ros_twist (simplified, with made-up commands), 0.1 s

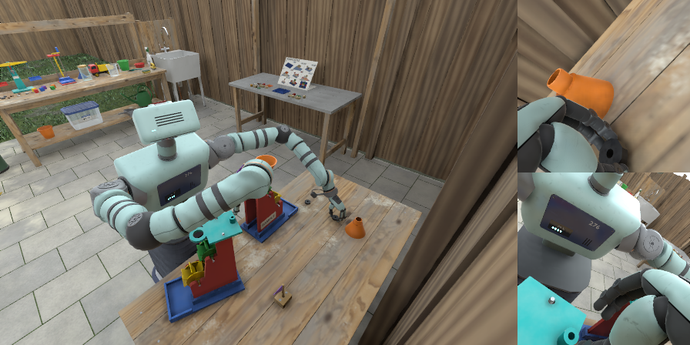R 456 9 357, -11 -12 -99, -89 46 4, 34, tips 13 16 104, 20 63 105, 6 62 105. L 584 498 14, 0 -1 -100, -100 0 0, 22, tips 13 -21 104, 20 -55 106, 5 -56 105. Base. Camera 886 -314 867, -57 58 -59, 73 69 -3

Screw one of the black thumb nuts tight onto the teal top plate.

right_twist: {linear: {x: 0.000, y: 0.000, z: 0.000}, angular: {x: 0.00, y: 0.00, z: 0.00}}
right_gripper: {position: 0.034}
right_thumb: {thumb_x: 0.000, thumb_y: 0.000, thumb_z: 0.000}
right_index: {index_x: 0.000, index_y: 0.000, index_z: 0.000}
right_middle: {middle_x: 0.000, middle_y: 0.000, middle_z: 0.000}
left_twist: {linear: {x: 0.000, y: 0.003, z: 0.028}, angular: {x: 0.00, y: 0.00, z: 0.00}}
left_gripper: {position: 0.007}
left_thumb: {thumb_x: 0.000, thumb_y: 0.000, thumb_z: 0.000}
left_index: {index_x: 0.000, index_y: 0.000, index_z: 0.000}
left_middle: {middle_x: 0.000, middle_y: 0.000, middle_z: 0.000}
cmd_vel: {linear: {x: 0.000, y: 0.000}, angular: {z: 0.00}}
